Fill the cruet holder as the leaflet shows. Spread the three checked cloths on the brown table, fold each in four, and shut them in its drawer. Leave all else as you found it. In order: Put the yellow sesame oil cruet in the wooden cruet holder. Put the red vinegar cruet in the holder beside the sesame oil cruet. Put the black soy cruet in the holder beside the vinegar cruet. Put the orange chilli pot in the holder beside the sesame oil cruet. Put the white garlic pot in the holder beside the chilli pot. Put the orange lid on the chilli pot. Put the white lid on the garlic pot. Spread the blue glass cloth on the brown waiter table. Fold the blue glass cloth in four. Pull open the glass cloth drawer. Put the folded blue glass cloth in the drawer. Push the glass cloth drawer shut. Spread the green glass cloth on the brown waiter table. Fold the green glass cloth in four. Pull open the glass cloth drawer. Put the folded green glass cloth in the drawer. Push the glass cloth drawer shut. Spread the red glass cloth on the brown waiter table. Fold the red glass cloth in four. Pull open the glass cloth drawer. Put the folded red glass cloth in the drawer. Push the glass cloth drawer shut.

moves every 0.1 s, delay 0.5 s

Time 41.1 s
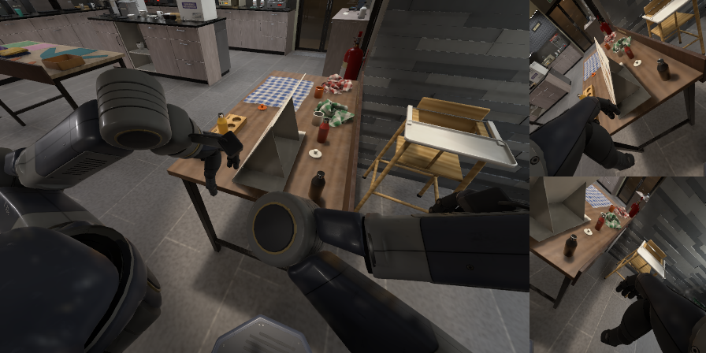C545 R574574294500600500535500594075t515502625i521591625m504592625r488593622l472593608e504556289 L473574332500600500465500406075t515498625i524408626m506409625r490459566l478461559e392555312 E520546

R501477499e500478500 L501476499e501478501
R500480499e500481500 L500480499e500481500
R500481499e500481500 L500480499e500481500
R501479498e500479500 L501478499e501479501
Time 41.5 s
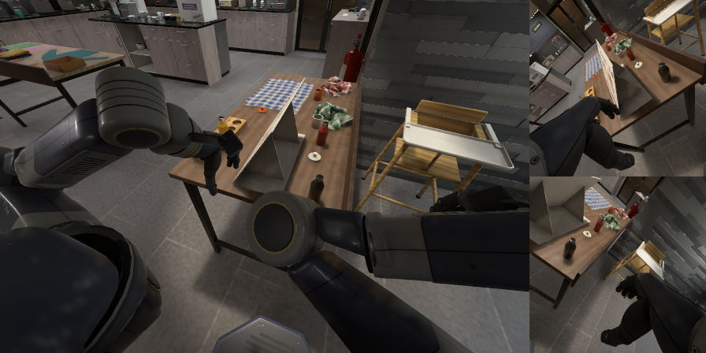C545 R574573294500600500535500594075t515502625i521591625m504592625r488593622l472593608e504557289 L473574332500600500465500406075t515498625i524408626m506409625r490459566l478461559e392556312 E520546

R501479498e500480500 L501479498e500479500
R501480498e500481500 L501480498e499481500
R500480499e500481500 L500480498e500481500
R500479499e500480500 L500479499e500480500
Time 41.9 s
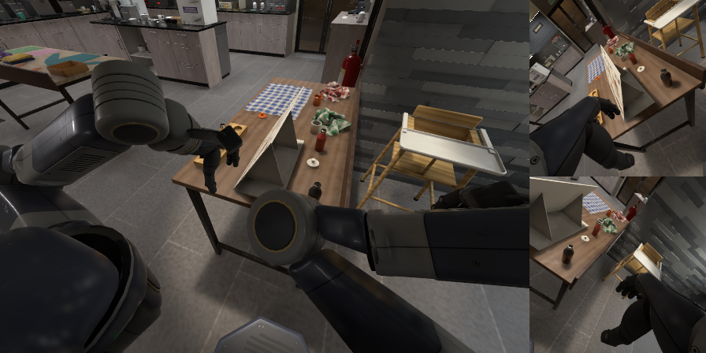C545 R574572294500600500535500594075t515502625i521591625m504592625r488593622l472593608e505556289 L473573332500600500465500406075t515498625i524408626m506409625r490459566l478461559e393555313 E520546

R501478499e500478500 L501477499e500477500
R501480498e499479499 L501479498e500479500
R501485498e499484499 L501485498e499484499
R501492498e499491499 L501492499e499492500
